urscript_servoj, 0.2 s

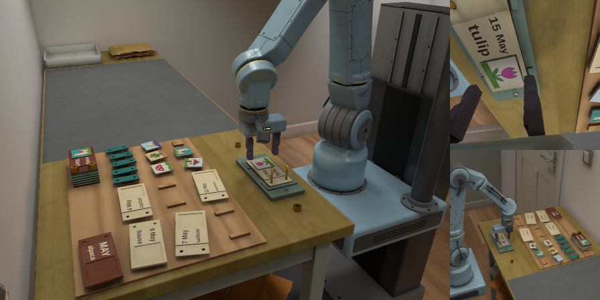R joints -20 3 -13 137 -11 46 84, 354 37 833, 1 0 -100, 100 -1 1, 56. Torso joints 334. Camera 714 749 1247, -34 -83 -45, -92 38 -1
servoj([-0.3476, 0.0495, -0.2321, 2.3977, -0.1857, 0.8013, 1.4670])
rq_move(58)
set_torso([0.334])

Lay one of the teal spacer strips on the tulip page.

servoj([-0.3182, 0.0975, -0.2470, 2.2773, -0.1948, 0.8896, 1.3890])
rq_move(31)
